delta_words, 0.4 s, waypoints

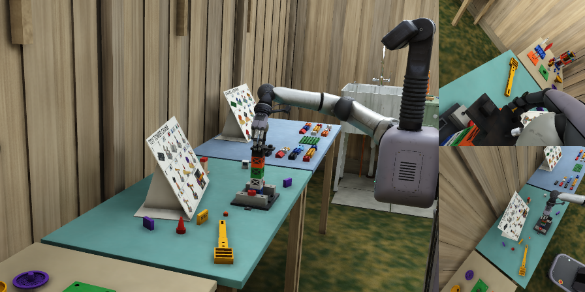R 164 441 1762, -1 100 0, -33 0 -94, 70, tips 13 -1 105, 20 81 106, 5 81 105, -9 34 50. Base. Camera 651, 1 25 97, 100 -4 0

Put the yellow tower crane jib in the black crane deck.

R right 1 up 57 near 1 tipaway 0 open 7t500496500i500503500m500504500r500500504
